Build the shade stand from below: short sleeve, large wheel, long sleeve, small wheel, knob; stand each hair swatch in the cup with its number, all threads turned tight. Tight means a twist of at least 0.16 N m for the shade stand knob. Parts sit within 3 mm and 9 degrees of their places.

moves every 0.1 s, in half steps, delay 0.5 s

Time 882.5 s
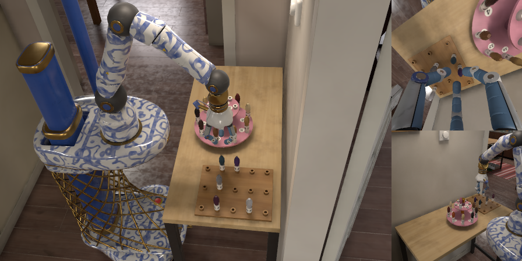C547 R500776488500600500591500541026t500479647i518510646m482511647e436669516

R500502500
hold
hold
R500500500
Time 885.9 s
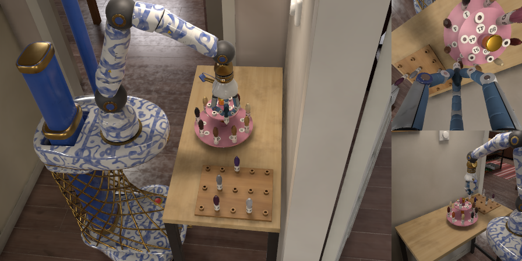C547 R506765518500600500591500542014t500486646i513507646m487507646e433668524

R505500548
R503530527
R499550513
R499548504
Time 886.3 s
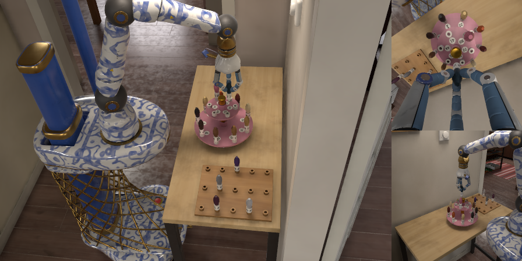C547 R510754536500600499591500542014t500486646i513507646m487507646e433668527

R500532500
R500516500
R500506500
hold
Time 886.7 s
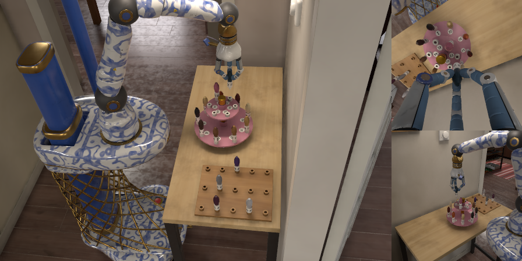C547 R511754547500600499591501542014t500486646i513507646m487507646e435669530

hold
hold
R500504500
R499512499
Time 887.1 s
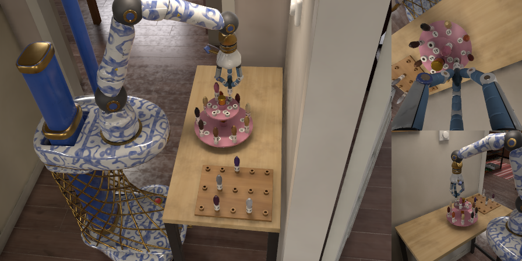C547 R511761547500600500591500542014t500486646i513507646m487507646e437669531

R499518499
R499518499t500507497i490495495m510493494
R500518500
R499516501t500506498i493497497m508495496
R499512501t500502499i498499499m503499499
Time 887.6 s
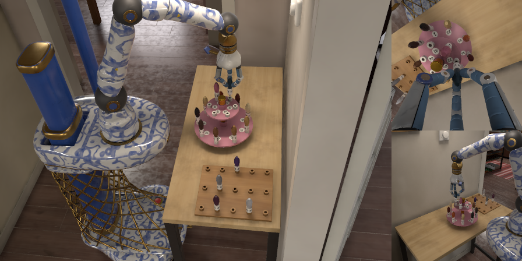C547 R511762547500600500591500542014t500486646i513507646m487507646e437669531

R500506500t500500499i501500500m500501500
Rt500499500i501500500m499501500
Rt500498500i501501500m498501500
Rt500498500i502501500m498501500
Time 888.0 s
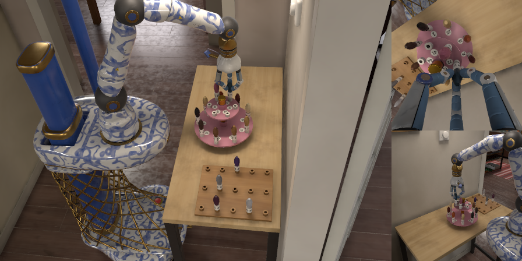C547 R511766547500600500591500542014t500486646i513507646m487507646e439670531

Rt500496500i503502500m497502500
hold
Rt500497500
Ri501501500m499501500
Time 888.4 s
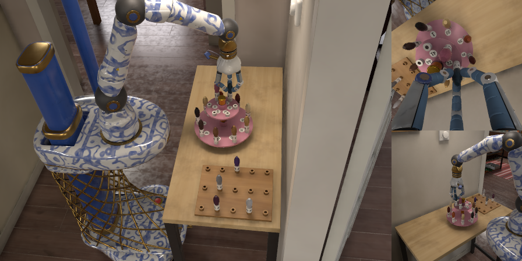C547 R511767547500600500591500542017t500484646i515508646m485508647e439670531

R500492500i501501500
R500480500
R500460497
R500446494
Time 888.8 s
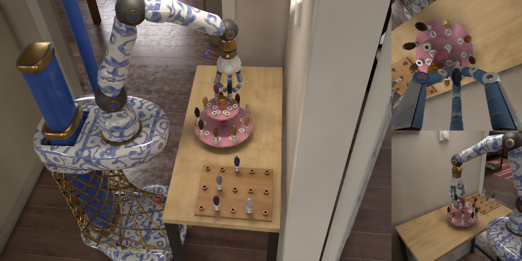C547 R511767547500600500591500542024t500480646i517510646m482510647e439670531

R500452479500502500500
R504474457
R506492430
R508504410500502500500
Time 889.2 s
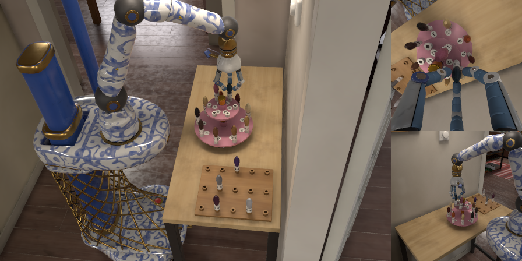C547 R511765547500600500591500542026t500479646i518511646m482510647e438670531

R508508396
R507506393499502501500
R510502393
R509500395499504499500
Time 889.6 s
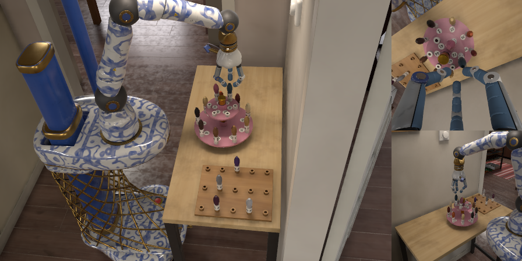C547 R511757541500600500591500542026t500479646i518511646m482511647e435668529

R509498392
R507496393
R509496395499502501500
R510496393
